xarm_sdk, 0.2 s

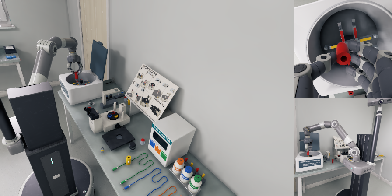R 547 -424 1023, -1 -4 -100, -28 -96 4, 26, tips 0 -25 176, 30 18 177, 0 25 179, -30 18 176. Base. Camera -1043 35 1844, 62 -55 -56, -60 -79 12
arm.set_servo_cartesian([546.9, -424.2, 1023.4, 177.6, 0.0, -16.2])
arm.set_gripper_position(147)
arm.move_thumb(0.0, -24.6, 175.5)
arm.move_index(30.3, 17.8, 176.8)
arm.move_middle(0.0, 25.0, 178.8)
arm.move_ring(-30.3, 17.8, 176.4)
base.move(0.0, 0.0, 0.0)

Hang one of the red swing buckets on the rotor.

arm.set_servo_cartesian([545.4, -424.4, 1024.1, 177.6, 0.0, -16.4])
arm.set_gripper_position(62)
arm.move_thumb(0.0, -18.9, 173.6)
arm.move_index(30.3, 18.5, 176.8)
arm.move_middle(0.0, 15.3, 176.0)
arm.move_ring(-30.3, 18.1, 176.7)
base.move(14.5, 0.0, -0.1)
